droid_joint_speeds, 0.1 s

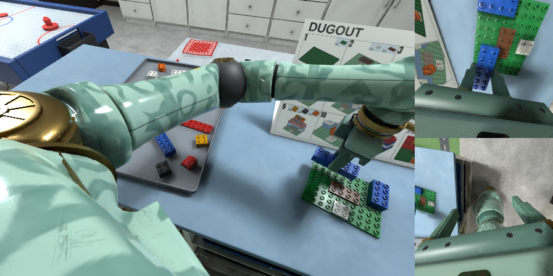R joints 158 75 -99 129 -112 148 -141, 340 -323 296, 0 0 -100, -63 -78 0, 110. L joints 90 12 -71 79 117 -129 31, 578 44 60, -1 1 -100, -98 -21 1, 30. Torso joints 179. Base. Head 50 51. Camera 191 57 444, 41 48 -78, 76 -65 0

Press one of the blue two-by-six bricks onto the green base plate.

[0.00, 0.01, -0.01, 0.00, -0.01, 0.00, -0.01, 0.00, 0.10, -0.48, 0.02, -0.75, -0.18, 0.12, -0.09, 1.00, 0.000, 0.000, 0.000, 0.00, 0.00, 0.00]
